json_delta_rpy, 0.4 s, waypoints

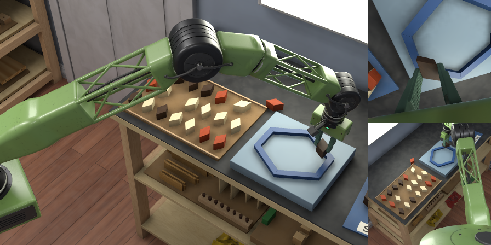R 1037 -306 98, -5 9 -99, -40 91 10, 32. Base. Camera 121 -1264 1485, 30 64 -70, 89 -46 -4

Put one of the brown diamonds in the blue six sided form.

{"arm": {"position": {"x": -0.1, "y": 0.3, "z": -28.0}, "rotation": {"roll": 0.4, "pitch": -0.2, "yaw": 0.3}, "grip": 0.23}, "base": {"forward": -0.1, "left": 0.2, "turn_left": 0.0}}
